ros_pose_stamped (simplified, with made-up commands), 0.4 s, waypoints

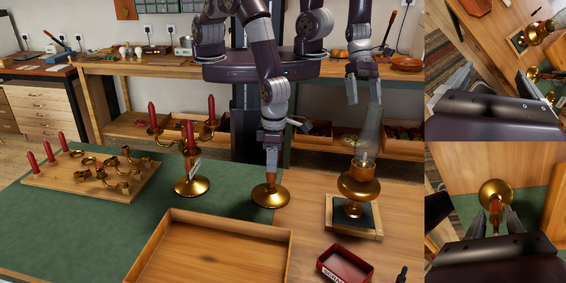R 479 10 123, 0 1 -100, 98 -17 0, 42. L 301 314 235, 55 5 -83, 43 -87 24, 94. Base. Camera 1247 -93 633, -87 -8 -49, -6 100 -5
right_pose: {position: {x: 0.4792, y: 0.0101, z: 0.1232}, orientation: {x: -0.766, y: -0.643, z: -0.003, w: 0.003}}
right_gripper: {position: 0.0424}
left_pose: {position: {x: 0.3013, y: 0.3137, z: 0.2352}, orientation: {x: 0.924, y: 0.248, z: 0.285, w: 0.051}}
left_gripper: {position: 0.0940}
base: {forward: 0.0000, left: 0.0000, turn_left: 0.000}

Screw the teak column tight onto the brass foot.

right_pose: {position: {x: 0.4793, y: 0.0091, z: 0.1251}, orientation: {x: -0.406, y: -0.914, z: -0.002, w: 0.000}}
left_pose: {position: {x: 0.3010, y: 0.3134, z: 0.2352}, orientation: {x: 0.924, y: 0.248, z: 0.286, w: 0.050}}
base: {forward: 0.0000, left: -0.0001, turn_left: 0.000}
